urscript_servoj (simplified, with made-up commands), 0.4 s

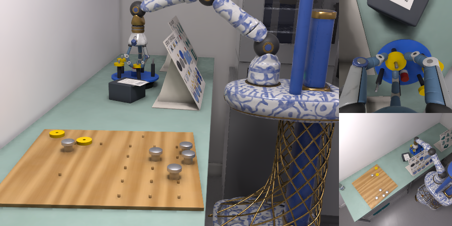R joints -3 45 -10 65 8 70 24, 641 -21 125, 0 0 -100, 86 -51 0, 42, tips 0 -27 146, 26 15 146, -27 15 146. Torso joints 583. Base. Camera 259 1877 530, 11 -94 -32, -99 -13 2
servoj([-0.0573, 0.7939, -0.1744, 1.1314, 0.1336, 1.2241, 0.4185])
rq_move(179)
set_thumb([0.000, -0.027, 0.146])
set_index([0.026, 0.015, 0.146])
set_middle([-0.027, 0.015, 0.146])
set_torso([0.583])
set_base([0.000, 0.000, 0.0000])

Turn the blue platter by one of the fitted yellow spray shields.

servoj([-0.0562, 0.8078, -0.1724, 1.1068, 0.1356, 1.2310, 0.4196])
rq_move(206)
set_thumb([0.000, -0.020, 0.144])
set_index([0.018, 0.010, 0.143])
set_middle([-0.018, 0.010, 0.143])
